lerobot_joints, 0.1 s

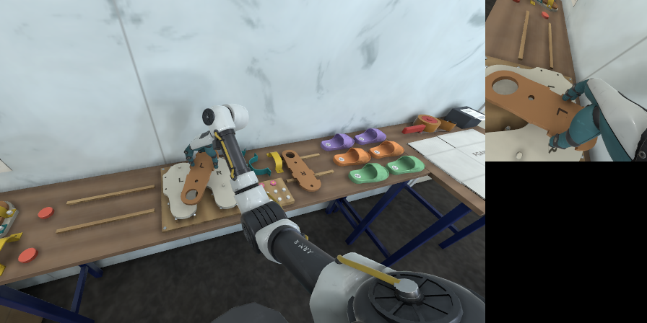R joints 47 7 81 34 -97 -40, 615 -197 102, 0 1 -100, 65 76 0, 75, tips 14 2 126, 23 86 127, 6 98 125, -10 43 56, -22 42 51. Torso joints 300. Base. Head -30 40. Camera 101 -45 614, 62 -38 -69, -49 -87 3
{"j1.pos": 46.9, "j2.pos": 6.8, "j3.pos": 81.2, "j4.pos": 34.0, "j5.pos": -97.5, "j6.pos": -39.9, "grip.pos": 78, "thumb_x.pos": 14.4, "thumb_y.pos": 2.0, "thumb_z.pos": 125.7, "index_x.pos": 23.1, "index_y.pos": 85.7, "index_z.pos": 126.8, "middle_x.pos": 5.9, "middle_y.pos": 97.7, "middle_z.pos": 125.5, "ring_x.pos": -9.8, "ring_y.pos": 43.0, "ring_z.pos": 56.1, "little_x.pos": -22.3, "little_y.pos": 42.2, "little_z.pos": 50.9, "t1.pos": 300.0, "forward.pos": 0.0, "left.pos": 0.0, "turn_left.pos": 0.0, "pan.pos": -29.7, "tilt.pos": 40.0}

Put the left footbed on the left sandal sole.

{"j1.pos": 51.3, "j2.pos": 3.6, "j3.pos": 74.2, "j4.pos": 34.8, "j5.pos": -99.2, "j6.pos": -48.1, "grip.pos": 63, "thumb_x.pos": 14.3, "thumb_y.pos": 22.9, "thumb_z.pos": 125.8, "index_x.pos": 22.8, "index_y.pos": 84.4, "index_z.pos": 126.9, "middle_x.pos": 5.7, "middle_y.pos": 78.3, "middle_z.pos": 123.4, "ring_x.pos": -9.8, "ring_y.pos": 42.9, "ring_z.pos": 56.6, "little_x.pos": -21.9, "little_y.pos": 41.7, "little_z.pos": 51.3, "t1.pos": 300.0, "forward.pos": -0.1, "left.pos": 0.1, "turn_left.pos": 0.0, "pan.pos": -29.5, "tilt.pos": 40.1}
